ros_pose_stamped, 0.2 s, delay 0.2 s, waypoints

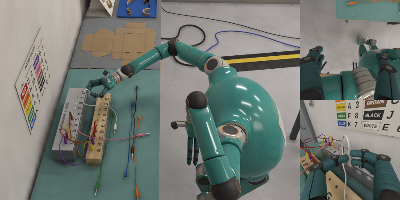R 711 -182 170, 78 61 -15, 62 -78 6, 3, tips 0 -11 130, 12 8 131, -12 9 131. L 224 291 349, 0 0 -100, 0 -100 0, 126, tips 0 75 145, 12 -74 147, -12 -74 147. Base. Camera 348 1209 1449, 3 -73 -69, -100 -4 0
right_pose: {position: {x: 0.7115, y: -0.1816, z: 0.1697}, orientation: {x: -0.708, y: -0.269, z: -0.623, w: 0.195}}
right_gripper: {position: 0.0028}
right_thumb: {thumb_x: 0.0000, thumb_y: -0.0112, thumb_z: 0.1301}
right_index: {index_x: 0.0115, index_y: 0.0081, index_z: 0.1305}
right_middle: {middle_x: -0.0115, middle_y: 0.0093, middle_z: 0.1307}
left_pose: {position: {x: 0.2242, y: 0.2908, z: 0.3492}, orientation: {x: 1.000, y: 0.000, z: -0.002, w: 0.002}}
left_gripper: {position: 0.1261}
left_thumb: {thumb_x: 0.0000, thumb_y: 0.0751, thumb_z: 0.1455}
left_index: {index_x: 0.0115, index_y: -0.0741, index_z: 0.1465}
left_middle: {middle_x: -0.0115, middle_y: -0.0741, middle_z: 0.1465}
base: {forward: 0.0000, left: 0.0000, turn_left: 0.000}

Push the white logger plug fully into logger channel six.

right_pose: {position: {x: 0.7867, y: -0.1105, z: 0.1397}, orientation: {x: -0.673, y: -0.225, z: -0.668, w: 0.222}}
right_gripper: {position: 0.0000}
right_thumb: {thumb_x: 0.0000, thumb_y: 0.0068, thumb_z: 0.1161}
right_index: {index_x: 0.0115, index_y: -0.0079, index_z: 0.1195}
right_middle: {middle_x: -0.0115, middle_y: -0.0067, middle_z: 0.1207}
left_pose: {position: {x: 0.2236, y: 0.2904, z: 0.3495}, orientation: {x: 1.000, y: 0.000, z: 0.000, w: 0.000}}
base: {forward: 0.0000, left: 0.0001, turn_left: 0.000}
